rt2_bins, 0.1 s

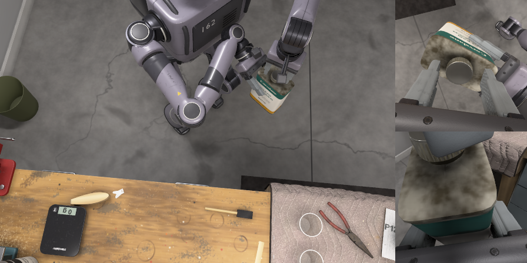R 414 -2 132, 86 6 -50, 8 -100 1, 63. L 429 -4 241, 1 2 -100, -93 -38 -1, 58. Camera 624 -486 1096, -23 19 -95, 64 77 0

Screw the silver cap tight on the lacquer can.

0 128 128 128 128 128 128 131 128 128 125 128 128 132 98
